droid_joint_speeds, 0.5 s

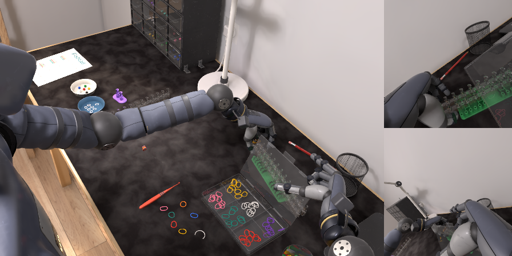R joints 32 19 -9 90 80 -60 25, 619 -91 218, -7 95 -32, 99 11 12, 72, tips 15 -12 123, 15 105 124, 6 44 74, -10 40 66, -21 39 60. L joints 49 10 -26 55 38 -54 2, 742 124 33, 7 -25 -97, -97 22 -12, 22, tips 15 -21 124, 15 -73 125, 6 -44 74, -10 -40 66, -21 -39 60. Torso joints 616. Camera 108 -390 850, 43 58 -69, 83 -55 5

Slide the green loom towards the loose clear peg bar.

[0.00, 0.00, 0.00, 0.00, 0.00, 0.00, 0.00, 0.25, 0.000, 0.000, 0.000, 0.000, 0.000, 0.000, 0.000, 0.000, 0.000, 0.000, 0.000, 0.000, 0.000, 0.000, 0.000, -0.01, -0.01, 0.00, -0.06, 0.01, 0.06, -0.04, 0.78, 0.000, -0.004, 0.000, 0.000, 0.004, 0.000, 0.000, 0.000, 0.000, 0.000, 0.000, 0.000, 0.000, 0.000, 0.000, 0.000]
